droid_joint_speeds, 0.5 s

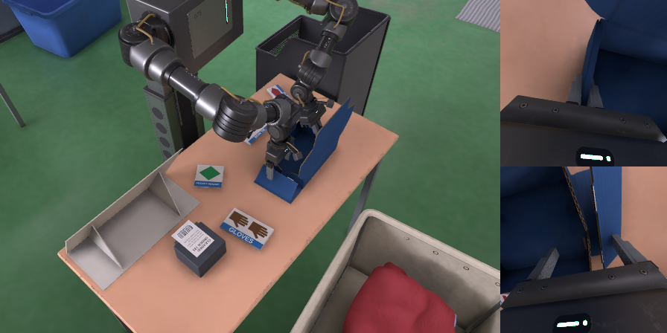R joints 84 10 -117 94 -62 -8 -5, 471 -96 51, 1 0 -100, -3 -100 0, 100. L joints 80 17 -124 105 -52 -45 -9, 510 140 33, 47 -2 -88, -3 -100 0, 9. Torso joints 816. Base. Camera 935 -927 1252, -36 51 -78, 82 57 -1

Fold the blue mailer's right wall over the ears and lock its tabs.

[-0.09, 0.24, -0.14, 0.17, 0.33, -0.58, -0.16, 0.09, 0.00, 0.01, 0.00, 0.01, 0.00, 0.00, 0.00, 0.94, -0.002, 0.000, 0.000, 0.000]
